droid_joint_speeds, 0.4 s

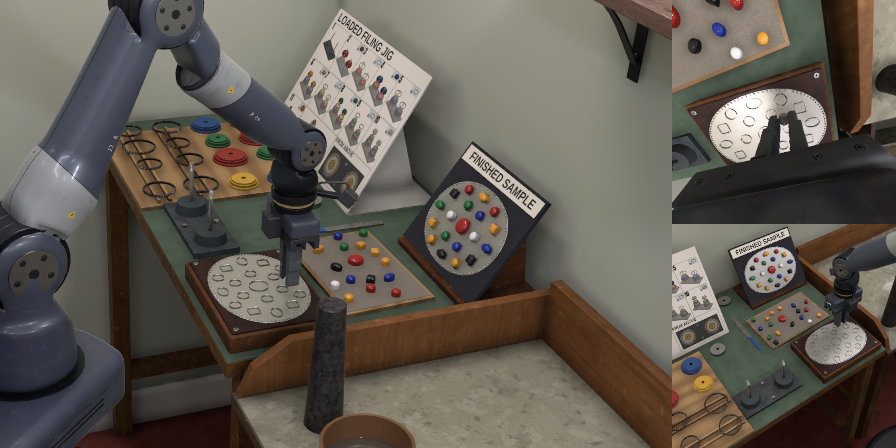R joints 29 39 92 0 49 15, 446 -216 77, 0 0 -100, -69 -72 0, 14. Torso joints 505. Camera -943 -818 972, 83 32 -47, 39 -92 7

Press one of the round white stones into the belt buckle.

[-0.04, -0.09, 0.25, 0.00, -0.15, 0.04, 1.00, 0.000]
